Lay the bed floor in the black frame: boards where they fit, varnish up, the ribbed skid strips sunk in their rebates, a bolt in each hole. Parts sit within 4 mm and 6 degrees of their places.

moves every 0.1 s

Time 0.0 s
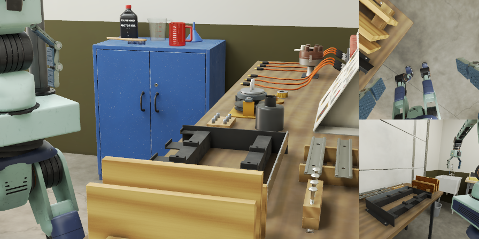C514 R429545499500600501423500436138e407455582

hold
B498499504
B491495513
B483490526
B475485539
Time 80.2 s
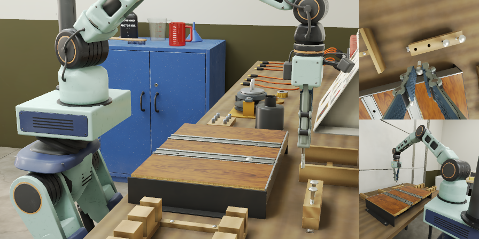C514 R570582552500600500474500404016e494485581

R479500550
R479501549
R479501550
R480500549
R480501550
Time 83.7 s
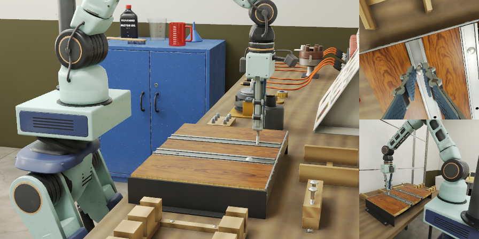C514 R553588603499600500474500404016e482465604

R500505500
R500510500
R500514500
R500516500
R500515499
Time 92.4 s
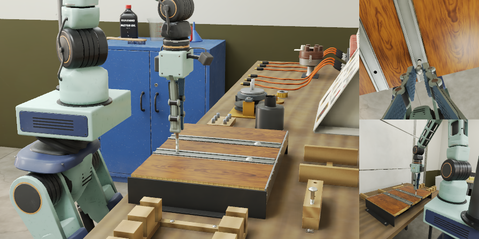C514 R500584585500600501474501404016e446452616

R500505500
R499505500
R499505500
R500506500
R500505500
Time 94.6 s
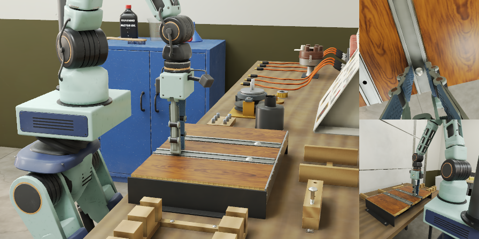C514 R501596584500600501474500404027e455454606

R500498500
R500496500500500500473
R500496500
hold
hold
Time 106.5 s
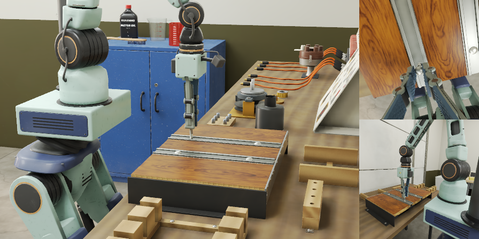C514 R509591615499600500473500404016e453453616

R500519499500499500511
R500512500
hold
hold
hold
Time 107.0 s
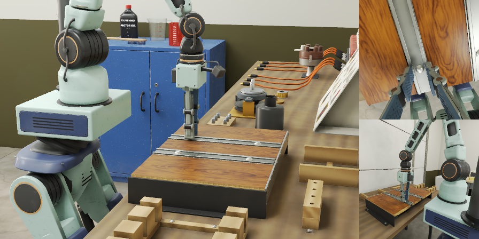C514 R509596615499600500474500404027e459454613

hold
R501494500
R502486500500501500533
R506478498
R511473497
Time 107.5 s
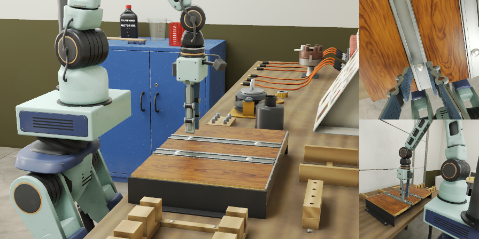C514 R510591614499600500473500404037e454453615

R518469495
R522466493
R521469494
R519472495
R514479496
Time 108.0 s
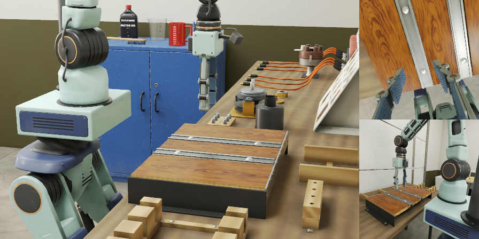C514 R521574612499600501473500404060e450452618

R509486497
R505494498
hold
hold
hold
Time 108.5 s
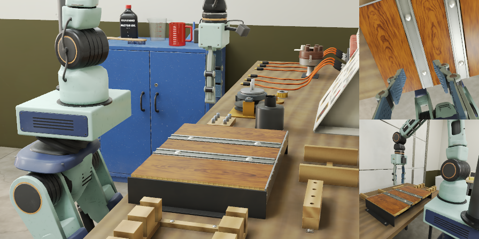C514 R524570611499600501473500404060e450452618

hold
hold
hold
hold
hold
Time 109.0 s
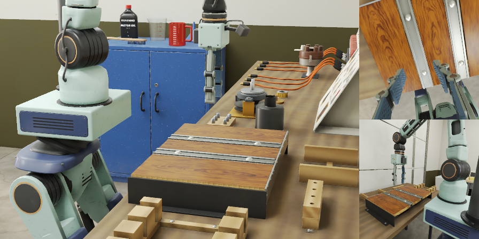C514 R523570611499600501473500404060e450452618

hold
hold
hold
hold
hold
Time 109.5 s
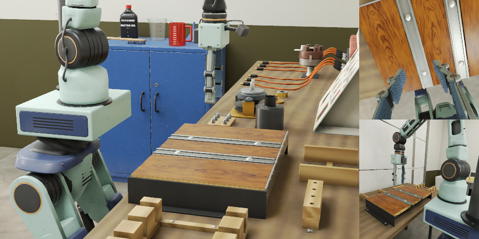C514 R523570611499600501473500404060e450452618

done
